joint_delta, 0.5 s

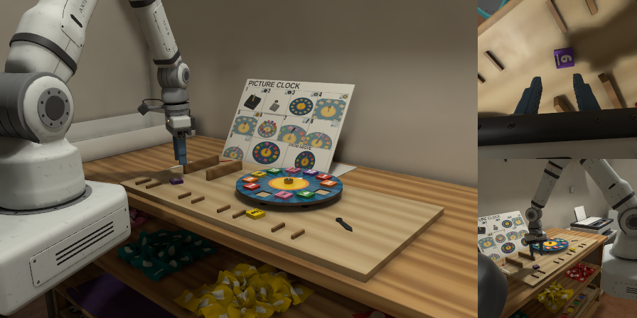R joints -1 32 119 -1 28 -133, 520 4 892, 1 -1 -100, 71 70 0, 42. Torso joints 533. Base. Camera -443 -612 1201, 88 40 -27, 41 -91 -3

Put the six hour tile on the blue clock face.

R477550495513458447500 B500500500
